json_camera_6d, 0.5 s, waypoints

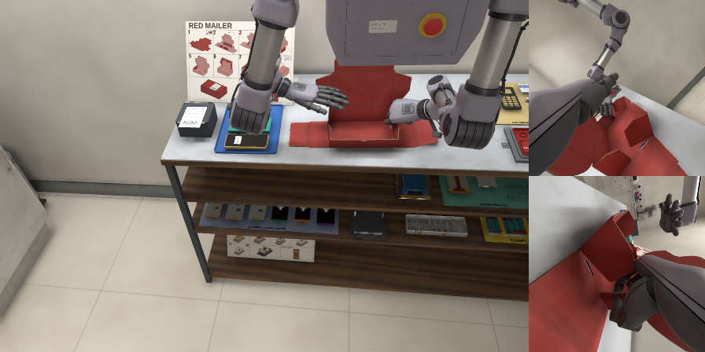R 443 -186 1475, 0 7 100, -100 -5 1, 0, tips 15 36 108, 21 48 109, 5 45 63, -12 43 56, -28 40 51. L 179 -192 1398, 55 63 54, -77 14 62, 30, tips 57 -104 74, 30 -143 97, 5 -154 102, -20 -144 98, -44 -122 85. Base. Camera 987, -9 -70 -71
{"right": {"position": [0.443, -0.186, 1.475], "rotation": [-0.053, 0.996, -0.066, -0.999, -0.053, 0.008], "gripper": 0.000, "thumb": [0.015, 0.036, 0.108], "index": [0.021, 0.048, 0.109], "middle": [0.005, 0.045, 0.063], "ring": [-0.012, 0.043, 0.056], "little": [-0.028, 0.040, 0.051]}, "left": {"position": [0.179, -0.192, 1.398], "rotation": [-0.320, 0.763, -0.561, -0.770, 0.135, 0.623], "gripper": 0.030, "thumb": [0.057, -0.104, 0.074], "index": [0.030, -0.143, 0.097], "middle": [0.005, -0.154, 0.102], "ring": [-0.020, -0.144, 0.098], "little": [-0.044, -0.122, 0.085]}, "base": [0.000, 0.000, 0.000]}

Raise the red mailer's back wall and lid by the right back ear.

{"right": {"position": [0.460, -0.182, 1.472], "rotation": [-0.064, 0.996, -0.063, -0.998, -0.063, 0.017], "gripper": 0.000, "thumb": [0.022, 0.057, 0.096], "index": [0.020, 0.026, 0.084], "middle": [0.005, 0.045, 0.063], "ring": [-0.012, 0.042, 0.056], "little": [-0.028, 0.041, 0.051]}, "left": {"position": [0.179, -0.192, 1.398], "rotation": [-0.311, 0.764, -0.565, -0.774, 0.141, 0.618], "gripper": 0.029, "thumb": [0.056, -0.104, 0.075], "index": [0.031, -0.142, 0.098], "middle": [0.005, -0.154, 0.102], "ring": [-0.021, -0.144, 0.097], "little": [-0.044, -0.122, 0.086]}, "base": [0.000, 0.011, 0.019]}
